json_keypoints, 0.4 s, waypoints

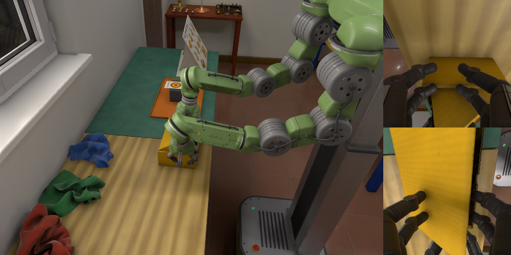R 537 30 130, 10 0 -100, -100 1 -10, 63, tips 19 -39 146, 18 40 146, -18 40 146, -18 -39 146. L 528 141 86, 0 -39 -92, 100 -2 0, 30, tips 18 23 146, 18 -23 146, -18 -24 146, -18 22 146. Base. Camera 423 941 877, 8 -78 -62, -99 -11 2
{"right": {"points": [525.4, 29.9, 249.8, 578.5, 29.9, 134.4, 495.8, 30.9, 126.3], "thumb": [18.7, -38.7, 146.3], "index": [18.4, 40.4, 146.2], "middle": [-18.4, 40.3, 146.3], "ring": [-18.4, -39.0, 146.2]}, "left": {"points": [528.5, 187.3, 196.4, 553.0, 140.2, 85.9, 503.0, 141.0, 85.7], "thumb": [18.5, 23.3, 146.3], "index": [18.4, -22.8, 146.3], "middle": [-18.4, -23.7, 146.3], "ring": [-18.4, 22.1, 146.2]}, "base": [0.0, 0.0, 0.000]}

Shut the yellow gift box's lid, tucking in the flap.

{"right": {"points": [513.6, 29.9, 220.5, 566.4, 29.1, 103.8, 476.8, 30.2, 97.8], "thumb": [18.7, -43.2, 146.2], "index": [18.4, 43.8, 145.7], "middle": [-18.4, 43.7, 145.8], "ring": [-18.4, -42.1, 145.9]}, "left": {"points": [527.4, 183.0, 188.6, 551.8, 137.5, 77.4, 501.7, 138.1, 77.5], "index": [18.4, -22.9, 146.3], "middle": [-18.4, -20.7, 147.4], "ring": [-18.4, 27.6, 147.7]}, "base": [0.0, 0.2, 0.000]}
